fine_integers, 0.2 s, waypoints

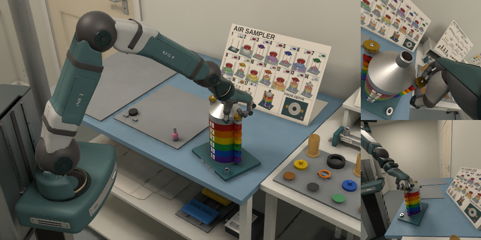R 477 376 199, 0 0 -100, 76 64 0, 20, tips 17 22 106, 17 72 107, 6 43 74. Base. Camera 658 -908 1085, -23 80 -56, 97 24 -6
47747,37608,19888,-13220,-28457,-5,2010,1703,2238,10608,1720,7167,10745,622,4328,7406,0,0,0

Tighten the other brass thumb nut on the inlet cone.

47748,37631,19796,-13210,-28453,1,2012,1696,2233,10607,1723,7175,10740,623,4357,7375,0,0,1
